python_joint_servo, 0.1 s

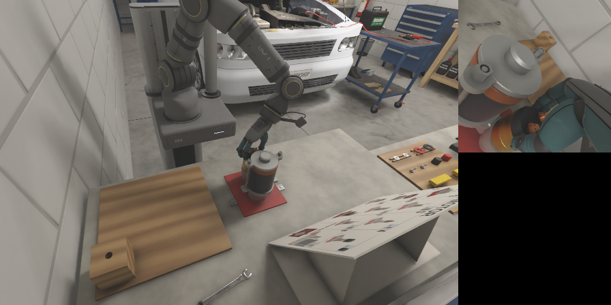R joints -21 24 22 109 -41 76 141, 384 146 943, -1 -1 -100, 19 -98 0, 39, tips 14 13 104, 14 65 105, 2 65 104. Torso joints 562. Base. Camera 799 -112 1379, -68 30 -67, 37 93 4
arm.servo_j([-0.368, 0.422, 0.380, 1.903, -0.708, 1.333, 2.465])
arm.gripper.move(0.039)
arm.move_thumb(0.014, 0.013, 0.104)
arm.move_index(0.014, 0.065, 0.105)
arm.move_middle(0.002, 0.065, 0.104)
torso.move(0.562)
base.move(0.000, 0.000, 0.000)

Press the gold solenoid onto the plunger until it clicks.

arm.servo_j([-0.367, 0.413, 0.382, 1.905, -0.698, 1.334, 2.458])
arm.gripper.move(0.024)
arm.move_thumb(0.019, 0.060, 0.083)
arm.move_index(0.017, 0.033, 0.093)
arm.move_middle(0.005, 0.046, 0.098)
torso.move(0.561)
